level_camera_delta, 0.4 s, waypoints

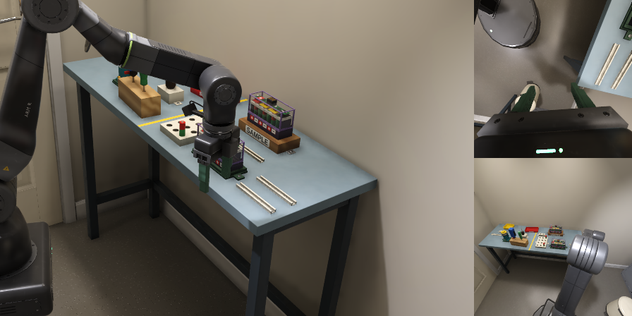R -3 697 1112, 0 100 0, 57 0 82, 72. Base. Camera 849, 3 50 87, 100 -7 0

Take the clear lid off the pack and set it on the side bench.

R500500500 B518628453
